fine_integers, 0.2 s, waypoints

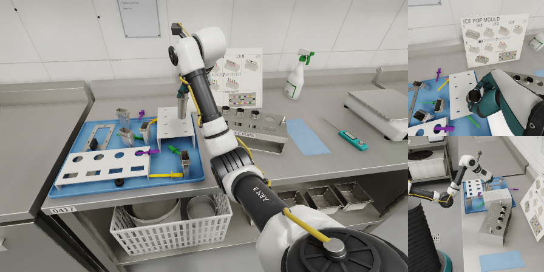R 593 -388 1141, 33 43 -84, 47 -85 -24, 17, tips 15 24 124, 15 68 125, 6 45 63, -10 42 56, -22 42 51. Base. Head -38 39. Camera 75 -58 1468, 59 -48 -65, -62 -78 2
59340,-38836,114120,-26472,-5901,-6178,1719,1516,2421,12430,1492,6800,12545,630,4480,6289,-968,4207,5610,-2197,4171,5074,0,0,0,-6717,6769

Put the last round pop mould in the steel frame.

59395,-43308,113917,-27247,-2605,-6339,203,1601,3737,12153,1656,5603,12242,632,4485,6285,-976,4222,5600,-2166,4174,5062,0,5,6,-6708,6768
